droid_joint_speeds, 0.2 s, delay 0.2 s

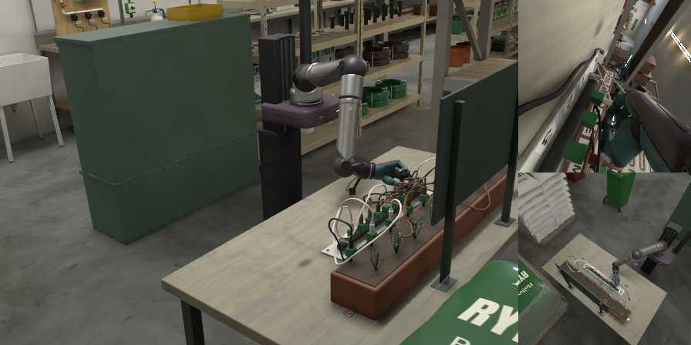R joints 23 75 -19 82 -65 -87 -48, 643 -180 76, 96 -1 -28, 3 100 7, 0, tips 12 37 106, 19 57 109, 7 46 63, -10 43 56, -22 42 51. Torso joints 737. Base. Camera 1423 -1751 845, -64 67 -38, 74 67 -6

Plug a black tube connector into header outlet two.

[0.01, 0.01, 0.01, 0.00, 0.00, -0.02, -0.01, 1.00, 0.000, 0.000, 0.000, 0.000, 0.000, 0.000, 0.000, 0.000, 0.000, 0.000, 0.000, 0.000, 0.000, 0.000, 0.000, 0.000, 0.000, 0.000, 0.00]
